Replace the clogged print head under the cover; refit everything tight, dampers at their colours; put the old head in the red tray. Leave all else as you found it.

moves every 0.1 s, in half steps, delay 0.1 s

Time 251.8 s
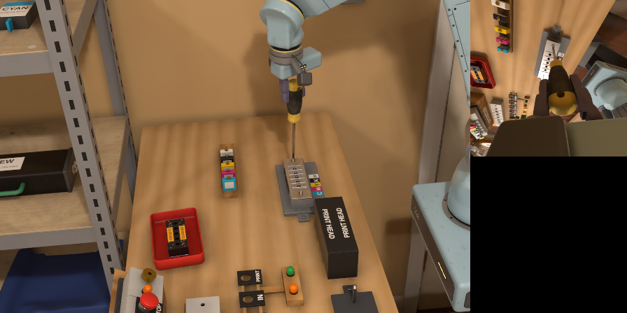C535 R517675545500600500573500568031e590592526

R512500495500396500500
R514500497500398500500
R514498501500402500500
R512498503498402500500
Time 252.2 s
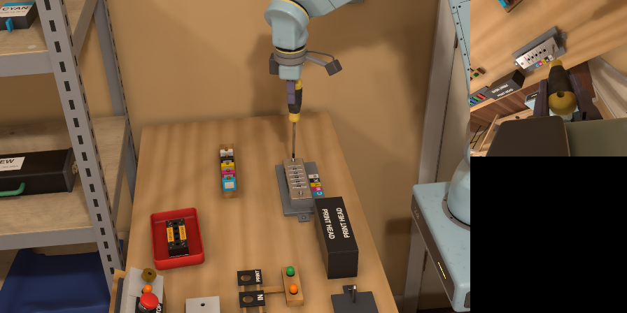C535 R520675544500600500504500600031e593592527

R512500503498400500500
R510500505500402500500
R508498507500406500500
R507500512500404500500
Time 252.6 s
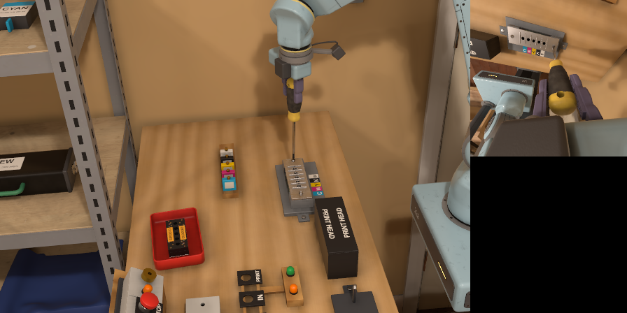C535 R522675546500600500437500577031e595591528

R505500512500402500500
R505500512500400500500
R503500512500402500500
R499500514500402500500
